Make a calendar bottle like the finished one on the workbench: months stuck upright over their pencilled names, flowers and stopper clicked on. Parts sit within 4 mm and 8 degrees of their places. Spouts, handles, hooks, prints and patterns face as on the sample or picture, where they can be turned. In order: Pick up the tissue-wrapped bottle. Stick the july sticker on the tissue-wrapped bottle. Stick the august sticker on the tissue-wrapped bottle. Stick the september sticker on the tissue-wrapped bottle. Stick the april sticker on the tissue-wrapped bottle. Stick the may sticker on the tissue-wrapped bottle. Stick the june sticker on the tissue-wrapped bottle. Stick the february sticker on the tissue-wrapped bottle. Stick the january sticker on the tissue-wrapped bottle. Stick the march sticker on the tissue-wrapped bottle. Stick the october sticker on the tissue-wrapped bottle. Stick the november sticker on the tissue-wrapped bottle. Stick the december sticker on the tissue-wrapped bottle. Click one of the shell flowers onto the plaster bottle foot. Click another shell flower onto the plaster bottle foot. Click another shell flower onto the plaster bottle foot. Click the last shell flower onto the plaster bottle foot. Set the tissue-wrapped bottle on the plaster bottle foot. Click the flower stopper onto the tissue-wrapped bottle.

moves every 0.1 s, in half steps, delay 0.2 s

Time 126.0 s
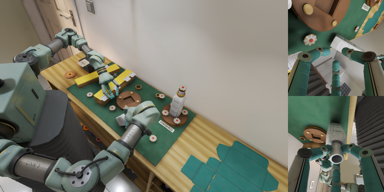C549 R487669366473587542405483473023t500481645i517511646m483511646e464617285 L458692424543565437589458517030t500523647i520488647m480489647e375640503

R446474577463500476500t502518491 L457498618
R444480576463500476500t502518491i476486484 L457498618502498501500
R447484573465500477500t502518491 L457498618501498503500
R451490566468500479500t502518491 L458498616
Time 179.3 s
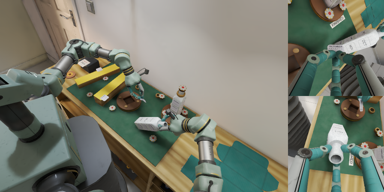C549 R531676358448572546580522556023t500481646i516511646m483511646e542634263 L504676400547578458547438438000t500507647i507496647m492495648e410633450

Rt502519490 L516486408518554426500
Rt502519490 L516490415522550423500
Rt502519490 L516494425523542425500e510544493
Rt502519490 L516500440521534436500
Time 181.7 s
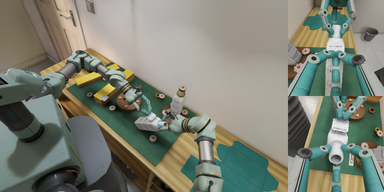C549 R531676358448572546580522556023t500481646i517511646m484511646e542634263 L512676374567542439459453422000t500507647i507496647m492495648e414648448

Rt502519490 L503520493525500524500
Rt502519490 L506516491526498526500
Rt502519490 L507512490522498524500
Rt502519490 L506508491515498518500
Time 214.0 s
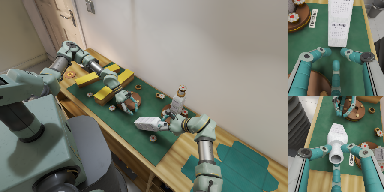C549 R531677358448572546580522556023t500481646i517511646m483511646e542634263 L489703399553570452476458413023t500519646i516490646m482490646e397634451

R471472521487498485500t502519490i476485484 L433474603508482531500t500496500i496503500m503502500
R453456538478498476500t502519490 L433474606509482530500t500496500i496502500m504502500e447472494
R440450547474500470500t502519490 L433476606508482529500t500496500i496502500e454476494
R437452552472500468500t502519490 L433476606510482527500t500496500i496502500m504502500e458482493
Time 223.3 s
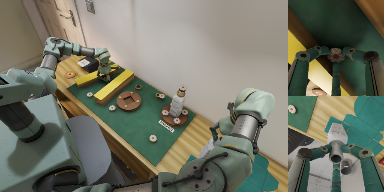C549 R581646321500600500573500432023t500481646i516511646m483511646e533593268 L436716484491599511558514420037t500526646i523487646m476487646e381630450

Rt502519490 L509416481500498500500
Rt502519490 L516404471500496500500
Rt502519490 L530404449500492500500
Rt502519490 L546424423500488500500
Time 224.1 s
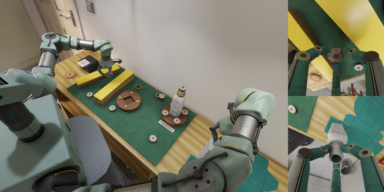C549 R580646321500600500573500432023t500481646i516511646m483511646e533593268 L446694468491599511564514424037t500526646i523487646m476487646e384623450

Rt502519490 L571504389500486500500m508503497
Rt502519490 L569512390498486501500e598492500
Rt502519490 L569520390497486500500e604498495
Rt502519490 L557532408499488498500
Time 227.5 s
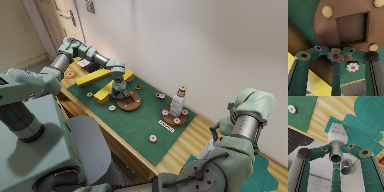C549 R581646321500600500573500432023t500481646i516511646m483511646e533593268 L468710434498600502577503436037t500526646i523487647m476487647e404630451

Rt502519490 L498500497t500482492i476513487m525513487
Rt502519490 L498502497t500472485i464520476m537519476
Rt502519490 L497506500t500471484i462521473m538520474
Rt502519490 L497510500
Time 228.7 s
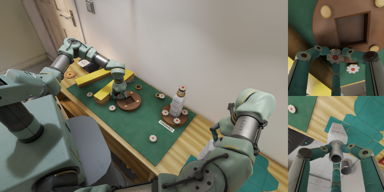C549 R581646321500600500573500432023t500481646i516511646m483511646e533593269 L468711434498600502577503436034t500524645i522488646m477487646e405631451

Rt502519490 Li462519473
Rt502519490i476486485
Rt502519490
Rt502519489i475485484 Lt500480490i471514483m529514484
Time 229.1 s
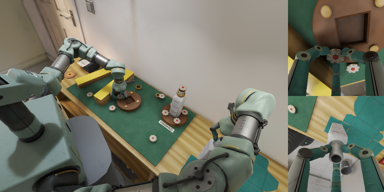C549 R581646321500600500573500432023t500481646i516511646m483511646e533593268 L468711434498600502577503436034t500524645i522488646m477487646e405630451

Rt502519490 L496496501t500494498i491505497m509505497
Rt502519490i476486485m525487485 L496494501t500501500i501500500m499500500
Rt502519490 L497492500t500502500i502499500m498499500
Rt502519490 L497488500t500502500i502498500m498498500
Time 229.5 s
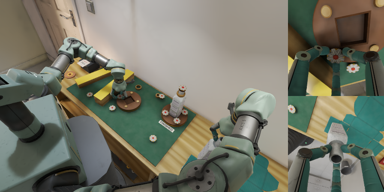C549 R581646321500600500573500432023t500482646i517511646m483512646e533593268 L468711434498600502577503436037t500526646i524488646m476487646e404630451

Rt502519490 L499474498t500503500i503497500m497497500
Rt502519490 L494456499500498500500t500506500i505496500m496497500
Rt502519490 L483438500500490500500t500506500
Rt502519490 L463430504502478499500t500504501m498498500
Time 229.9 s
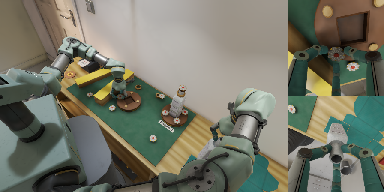C549 R581646321500600500573500432023t500482646i517511646m484512646e533593268 L468707434498600502577503436046t500531646i527485647m472485646e404629451

Rt502519490 L431438510502466499500m499499500
Rt502519490 L406454515500460497500
Rt502519490 L386472519499458498500i500499500
Rt502519490 L381482518499458498500
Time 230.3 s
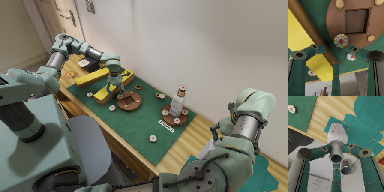C549 R581646321500600500573500432023t500482646i517511646m484512646e533593268 L458697436498600502587503451052t500535647i530483647m471483646e391626451

Rt502519490 L381488518500460500500
Rt502519490 L381492518500460500500
Rt502519490 L382498520500460500500
Rt502519490m524486485 L382506517500458500500
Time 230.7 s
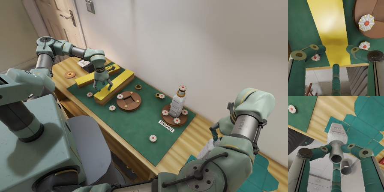C549 R580646321500600500573500432023t500482646i517511646m484512646e533593268 L437694439499600501597501474053t500535647i530483647m470483646e367630447

Rt502519490 L388522518500456500500
Rt502519490 L403538515500458500500e411538448
Rt502519490 L434554510500468500500e445532463
Rt502519490 L466556504500480500500
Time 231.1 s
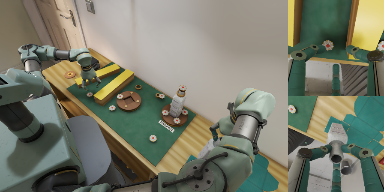C549 R580646321500600500573500432023t500482646i517511646m483512646e533593268 L417698443500600501600500500053t500535647i530483647m470483646e347637437

Rt502519490 L489540498
Rt502519490
Rt502519490i475486484
Rt502519490 L499496498
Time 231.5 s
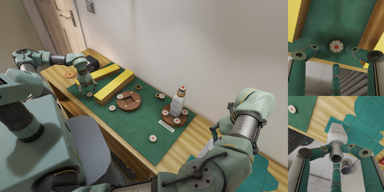C549 R581646321500600500573500432023t500482646i517511646m483512646e533593269 L413706443499600500600501509053t500535647i530483647m470483646e343640434

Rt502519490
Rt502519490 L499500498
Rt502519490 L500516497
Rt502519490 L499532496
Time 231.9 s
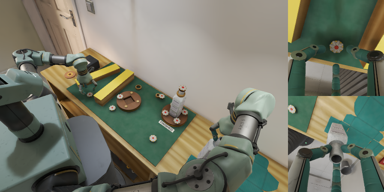C549 R580646321500600500573500432023t500482646i516511646m483512646e533593269 L413706444500600500600500509053t500535647i530483647m470483646e343640434

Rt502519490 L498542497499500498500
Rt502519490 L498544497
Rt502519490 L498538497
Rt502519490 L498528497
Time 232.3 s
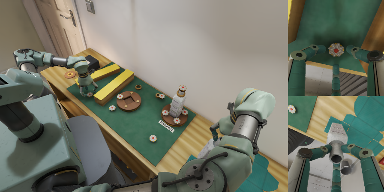C549 R581646321500600500573500432023t500482646i516511646m483512646e533593269 L413713443500600500600500509053t500535647i530483647m470483646e344640435

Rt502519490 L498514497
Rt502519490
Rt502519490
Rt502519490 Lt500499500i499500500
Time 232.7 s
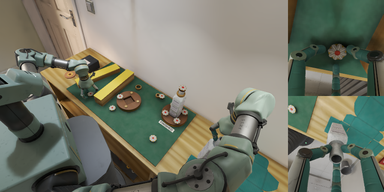C549 R580646321500600500573500432023t500482646i516511646m483512646e533593269 L413717443500600500600500509053t500535647i530483647m470483646e345640435

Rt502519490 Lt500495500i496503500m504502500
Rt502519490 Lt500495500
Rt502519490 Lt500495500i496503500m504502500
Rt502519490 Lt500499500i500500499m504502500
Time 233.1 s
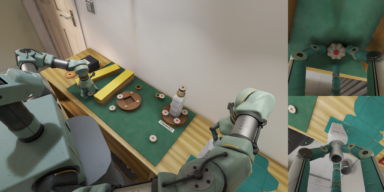C549 R580646321500600500573500432023t500482646i516511646m483512646e533593269 L413717443500600500600500509046t500531647i527484647m473484646e345640435

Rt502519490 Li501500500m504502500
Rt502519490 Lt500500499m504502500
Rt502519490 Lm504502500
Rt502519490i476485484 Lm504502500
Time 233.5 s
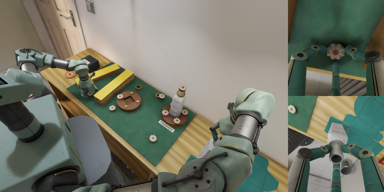C549 R581646321500600500573500432023t500482646i516511646m483512646e533593269 L413717443500600500600500509043t500531647i528484647m477487646e345640435

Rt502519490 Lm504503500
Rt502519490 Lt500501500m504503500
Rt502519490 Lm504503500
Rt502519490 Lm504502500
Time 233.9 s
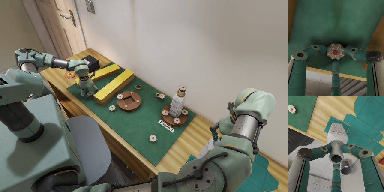C549 R581646321500600500573500432023t500482646i517511646m483512646e533593269 L413717443500600500600500509040t500531646i528484647m482490646e345640435

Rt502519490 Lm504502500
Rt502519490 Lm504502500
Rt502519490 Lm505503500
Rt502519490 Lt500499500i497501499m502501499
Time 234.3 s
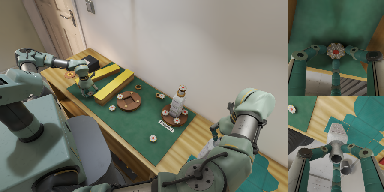C549 R581646321500600500573500432023t500482646i517511646m483512646e533593269 L413717443500600500600500509038t500532646i528484647m486492647e345640435

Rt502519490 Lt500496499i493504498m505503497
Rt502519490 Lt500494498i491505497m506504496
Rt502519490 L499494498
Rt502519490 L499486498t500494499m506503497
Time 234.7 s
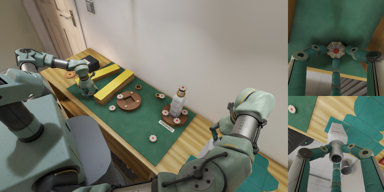C549 R581646321500600500573500432023t500482646i517511646m483512646e533593269 L413717443500600500600500509034t500531646i527485646m488494646e345640435

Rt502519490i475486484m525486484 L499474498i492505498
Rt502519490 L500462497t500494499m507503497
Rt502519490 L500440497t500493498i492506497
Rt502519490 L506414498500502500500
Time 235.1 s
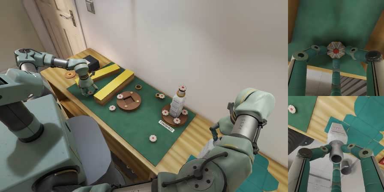C549 R580646321500600500573500432023t500482646i516511646m483512646e533593269 L413714443500600500600500509034t500531647i526484647m488494646e344639435

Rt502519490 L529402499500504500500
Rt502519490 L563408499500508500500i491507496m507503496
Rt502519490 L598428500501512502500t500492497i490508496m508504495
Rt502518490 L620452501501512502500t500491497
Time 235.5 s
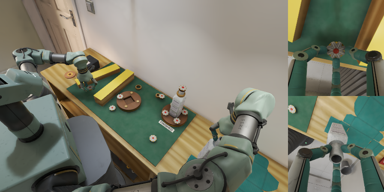C549 R580646321500600500573500432023t500482646i516511646m483512646e533593269 L418699443501600500600499507033t500531646i526485646m489494646e347637437

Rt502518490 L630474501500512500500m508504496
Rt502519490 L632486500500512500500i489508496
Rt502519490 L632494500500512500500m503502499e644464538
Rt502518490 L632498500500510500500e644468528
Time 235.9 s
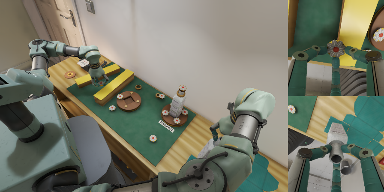C549 R581646321500600500573500432023t500482646i516511646m483512646e533593269 L440693444500600500600500499030t500530646i525485646m492495644e369630447

Rt502518490 L633502501500510497500t500491497i491509496m502502499e644472516
Rt502518490 L635504500500510497500e642484507
Rt502518490 L633510501500512497500i492510496e641494498
Rt502518490 L632516500502512499500
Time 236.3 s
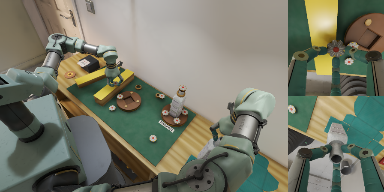C549 R581646321500600500573500432023t500482645i516511646m483512646e533593268 L464694445500600500600500493030t500530646i525484646m492495644e394625451

Rt502518490 L610530500502512499500
Rt502518490 L578544499502510499500i492511496m502502499
Rt502518490 L542542500500508497500
Rt502518490 L516526501500504497500
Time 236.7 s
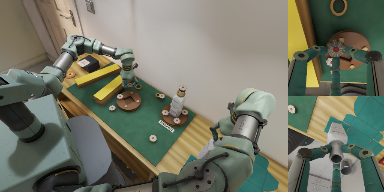C549 R581646321500600500573500432023t500482645i516511646m483512646e533593268 L485699445499600500599501486030t500530646i525485646m491495644e415626449

Rt502518490 Lt500492498i494510497m501500500
Rt502518490 Lt500494498i496509497m499500500
Rt502518490 L498496497
Rt502518490 Lt500493497i495508497
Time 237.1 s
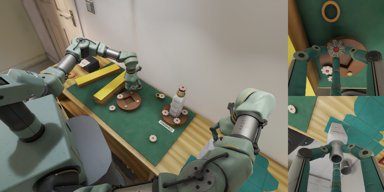C549 R580646321500600500573500432023t500482645i516511646m483512646e532593268 L487703445500600500599500484031t500531646i526485646m491495645e418628449

Rt502518490i476485484 L494500492507500495500i494506498m504502498
Rt502518490 L485506486514502488500t500496499i496504499m501500499
Rt502518490 L479512481521502481500t500496499i495505499m501499500
Rt502518490 L478518476521502478500t500495499i494506498m501500500
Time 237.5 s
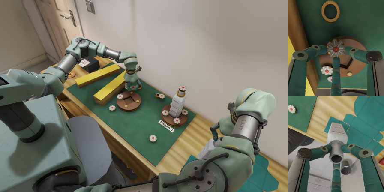C549 R581646321500600500573500432023t500482645i517511646m484512646e533593268 L487703444503600503599498483031t500530646i527485646m491495644e416628449

Rt502518490 L483520480517502483500t500494498i493507497m502501499
Rt502518490 L491520487510502490500m502502499
Rt502518490i475486484 L497518495
Rt502518490 L499514498
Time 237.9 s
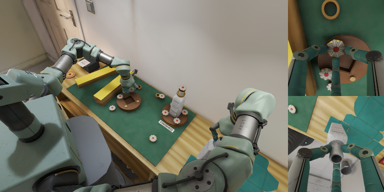C549 R580646321500600500573500432023t500482645i517511646m484512646e533593268 L484707442514598514598489481031t500530646i527485646m491495644e410631450

Rt502518490 L499512498
Rt502518490 L498508497
Rt502518490 L498506497
Rt502518490
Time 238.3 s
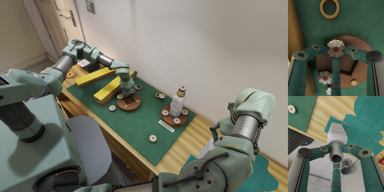C549 R581646321500600500573500432023t500482645i516511646m483512646e533593268 L484710442514598515598489481031t500531646i526485646m491495644e410632450

Rt502518490
Rt502518490
Rt502518490
Rt502518490
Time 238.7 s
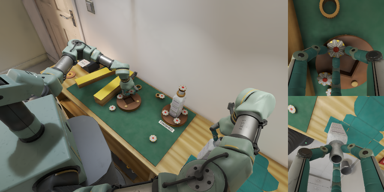C549 R581646321500600500573500432023t500482645i516511646m483512646e533593268 L484710442514598515598489481031t500531646i526485646m491495644e410633450

Rt502518490 L499496498500490500500
Rt502518491 L502498496500476500500
Rt502518491 L504498495500464500500
Rt502518490 L505500494500460500500
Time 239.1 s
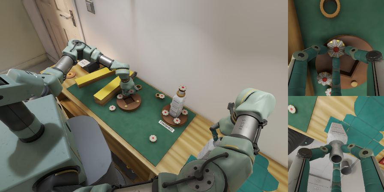C549 R581646321500600500573500432023t500482645i516511646m483512646e533593268 L484710441513598515598489487031t500531646i526485646m491495644e411633450

Rt502518490 L504500495502468499500
Rt502518491 Lt500493498i495507498m501501499
Rt502518491 L499500498500492500500t500497499i497503499
Rt502518491 L499498498500498500500t500501500i500499500m499500500
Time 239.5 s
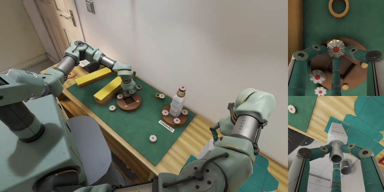C549 R581646321500600500573500432023t500482645i516511646m483512646e533593268 L485711441510598518599489506031t500531646i527485646m491495644e414634450

Rt502518490 Lt500502500i501499500m498499500
Rt502518490i475485484 Lt500503500i502499500m497498501
Rt502518491 L497498500t500504500i503499500m496498501
Rt502518491 Lt500507500i507497500m488493501
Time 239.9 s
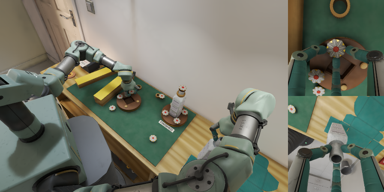C549 R581646321500600500573500432023t500482645i516511646m483511646e533593268 L485711441510598518599489507035t500533646i528484647m490495644e414634450

Rt502518491 Lt500504500i505497500m481489501
Rt502518490 Lt500500501i501499500m483490501
Rt502518490 Lm489493501
Rt502518491
